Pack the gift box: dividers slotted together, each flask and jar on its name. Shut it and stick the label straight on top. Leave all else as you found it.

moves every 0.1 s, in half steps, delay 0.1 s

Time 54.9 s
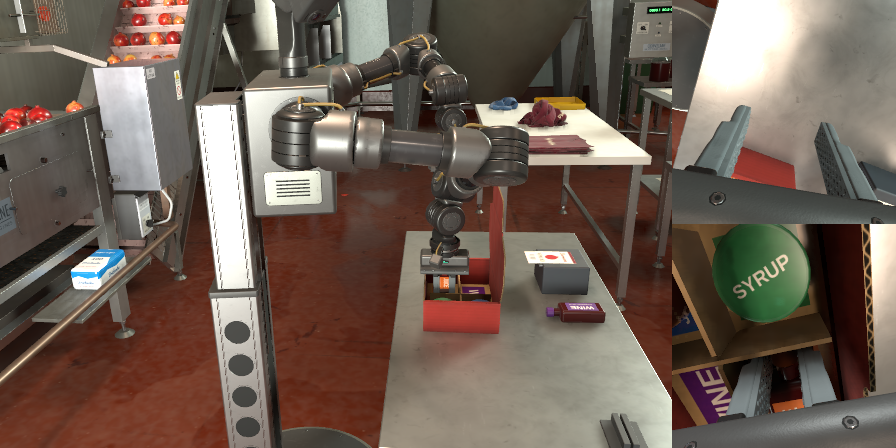C520 R557676582501600501401500515021e574575532 L572635658500600499600500506055e558541713

hold
hold
hold
R498496499
R498474499
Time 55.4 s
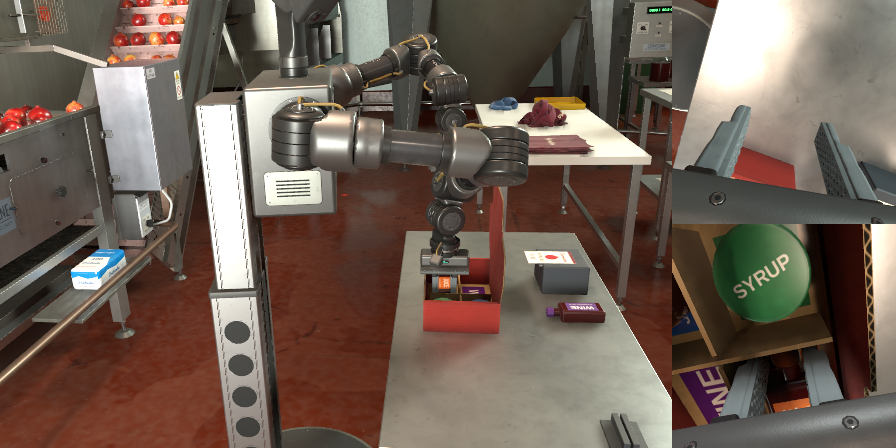C520 R557676582501600501401501515027e574575532 L572635658500600499600500506055e558541713

R498446499
R500418494500498500500
R499408483502494499500
R500424450509484496500
R500452413517472492500e483464362
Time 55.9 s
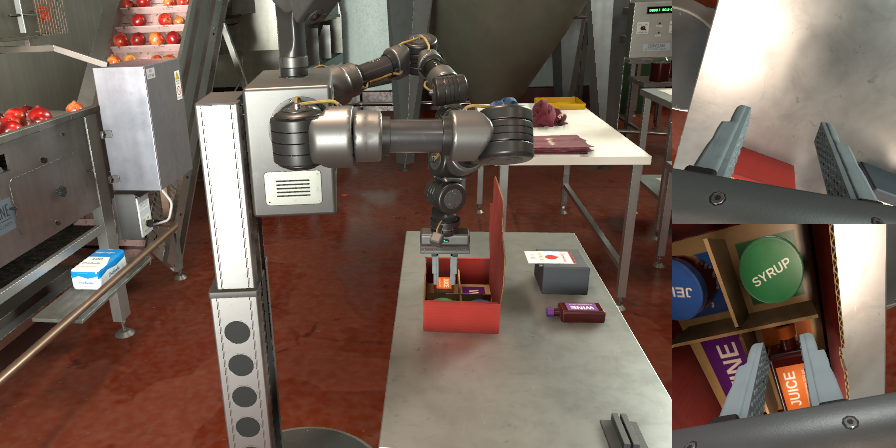C520 R556660580501600502401501513027e574564530 L572635658500600499600500506055e558541713

R506476385524464490500e464490313
R510488378524462488500e435504290 Le500498500
R514494377525460486500e406520282 Le500496500
R521498381523458484500e377524290
R536502388521456483500e363524316 Le500500500
